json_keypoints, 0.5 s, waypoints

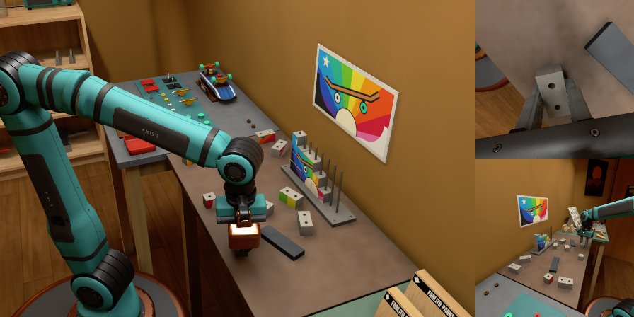R 327 -303 21, 0 0 -100, 88 -47 0, 29. Camera -141 -1042 801, 45 72 -53, 85 -53 0
{"arm": {"points": [326.9, -303.2, 140.6, 304.8, -291.7, 20.6, 348.4, -314.8, 20.5]}}

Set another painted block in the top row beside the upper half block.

{"arm": {"points": [343.6, -296.1, 158.0, 333.4, -293.7, 38.1, 352.8, -298.7, 38.0]}}
